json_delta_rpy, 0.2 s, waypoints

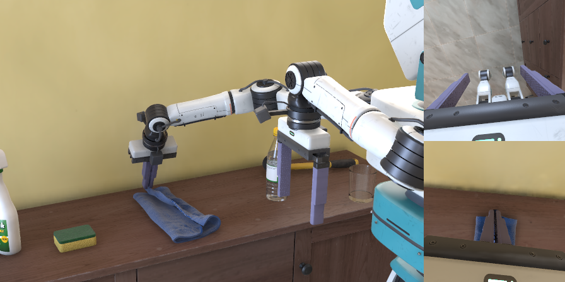R 492 -710 41, 1 -43 -90, -100 -2 0, 3. L 373 -13 257, 0 0 -100, 0 -100 0, 128. Camera 990 1088 835, -34 -88 -34, -93 36 0

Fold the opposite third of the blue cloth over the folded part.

{"right": {"position": {"x": -4.5, "y": 5.1, "z": -2.0}, "rotation": {"roll": -0.5, "pitch": 0.0, "yaw": 0.2}, "grip": 0.00}, "left": {"position": {"x": 0.0, "y": 0.0, "z": 0.2}}}
